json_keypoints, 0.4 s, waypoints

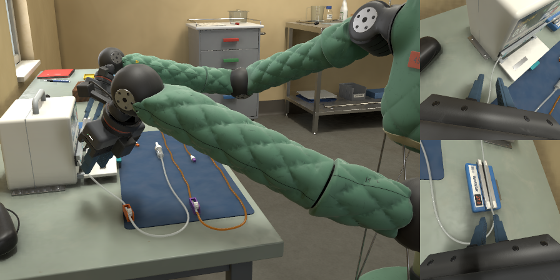R 822 -685 20, 52 35 -77, 85 -27 45, 16. L 955 -180 72, 25 -58 -78, -92 -39 0, 28. Camera 1168 621 387, -48 -81 -32, -86 51 -1
{"right": {"points": [758.7, -727.8, 113.0, 806.2, -680.4, 11.9, 837.1, -690.4, 28.3]}, "left": {"points": [925.1, -110.4, 165.0, 933.1, -189.1, 71.7, 976.8, -170.4, 71.8]}}

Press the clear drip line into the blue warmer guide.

{"right": {"points": [745.8, -733.3, 153.4, 790.9, -685.1, 51.0, 826.8, -696.7, 70.1]}, "left": {"points": [924.9, -110.3, 165.2, 933.0, -189.0, 71.9, 976.7, -170.2, 72.0]}}
